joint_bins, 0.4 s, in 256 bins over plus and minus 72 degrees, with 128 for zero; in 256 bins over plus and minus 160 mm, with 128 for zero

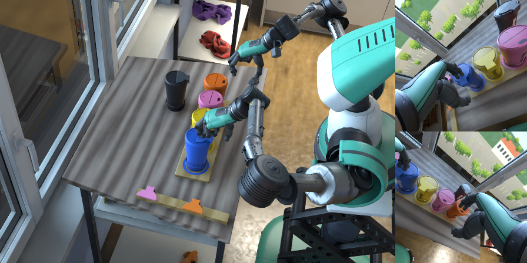R joints 124 73 -81 139 84 -91 66, 405 -190 244, 0 0 -100, 100 -1 0, 58, tips 15 10 124, 23 84 125, 6 84 125, -10 40 66, -21 39 59. L joints 131 38 -104 127 74 -79 91, 453 43 171, 0 1 -100, -100 0 0, 58, tips 15 -10 124, 24 -83 125, 6 -83 125, -10 -40 66, -21 -39 59. Torso joints 182. Base. Camera 312 1131 1333, 12 -68 -72, -97 -23 5

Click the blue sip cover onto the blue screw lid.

128 128 128 127 128 128 128 156 128 128 128 128 128 128 128 128 128 128 128 128 128 128 128 125 128 126 129 124 129 130 154 128 128 128 128 128 128 128 127 128 128 128 128 128 128 128 128 128 128 128
